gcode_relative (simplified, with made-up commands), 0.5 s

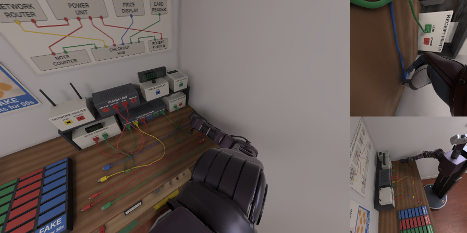R 332 -621 11, -21 -68 -71, 95 -30 1, 8, tips 12 24 104, 13 52 106, 6 37 56, -8 34 50, -17 34 45. Base. Head -52 45. Camera 100 -67 623, 44 -56 -71, -79 -61 0

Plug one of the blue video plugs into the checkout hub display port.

G91 G1 X-31.4 Y16.7 Z57.4 A3.6 B-3.2 C10.1 S0.0
M100 (thumb) -0.2 -7.0 2.6
M100 (index) -1.3 7.4 4.3
M100 (middle) 0.1 0.2 -2.8
M100 (ring) 0.1 0.4 -1.4
M100 (little) -0.8 0.4 -1.6
